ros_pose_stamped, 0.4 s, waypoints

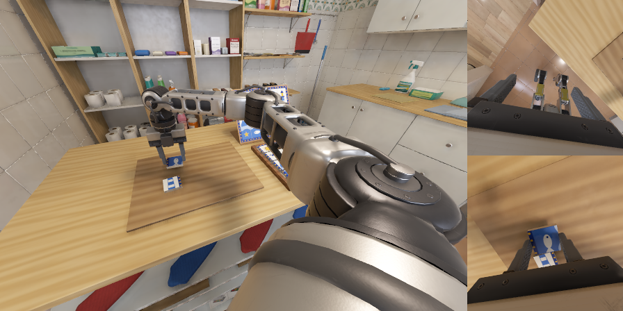R 536 -286 57, 0 0 -100, -56 -83 0, 54. L 377 145 246, 0 0 -100, 0 -100 0, 110. Base. Head -52 36. Camera 95 -69 389, 50 -64 -58, -78 -62 0
right_pose: {position: {x: 0.5361, y: -0.2860, z: 0.0572}, orientation: {x: 0.955, y: -0.296, z: 0.001, w: 0.000}}
right_gripper: {position: 0.0539}
left_pose: {position: {x: 0.3769, y: 0.1450, z: 0.2459}, orientation: {x: 1.000, y: 0.000, z: 0.000, w: 0.000}}
left_gripper: {position: 0.1100}
base: {forward: 0.0000, left: 0.0000, turn_left: 0.000}
head: {pan: -0.902, tilt: 0.621}

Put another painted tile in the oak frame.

right_pose: {position: {x: 0.4260, y: -0.3648, z: 0.0672}, orientation: {x: 0.998, y: -0.067, z: 0.000, w: 0.000}}
right_gripper: {position: 0.0449}
left_pose: {position: {x: 0.3766, y: 0.1448, z: 0.2461}, orientation: {x: 1.000, y: 0.000, z: 0.001, w: 0.000}}
